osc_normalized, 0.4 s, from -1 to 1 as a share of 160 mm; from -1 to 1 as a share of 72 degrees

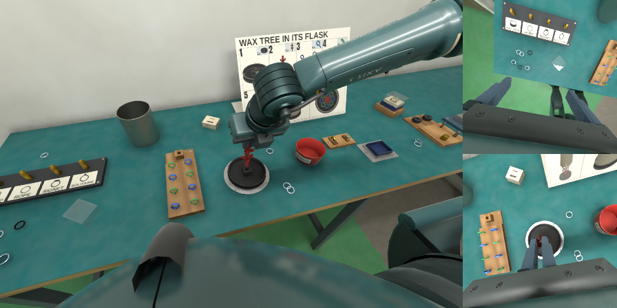R 427 -149 139, 41 1 -91, 1 -100 -1, 9. L 388 378 289, 0 0 -100, 0 -100 0, 110. Base. Head -15 48. Camera 105 -20 483, 64 -17 -75, -25 -97 0

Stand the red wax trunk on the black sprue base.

[0.000, -0.001, -0.031, 0.000, 0.000, 0.000, 0.84, 0.000, 0.000, 0.000, 0.000, 0.000, 0.000, -1.00, 0.000, 0.000, 0.000, 0.000, 0.000]
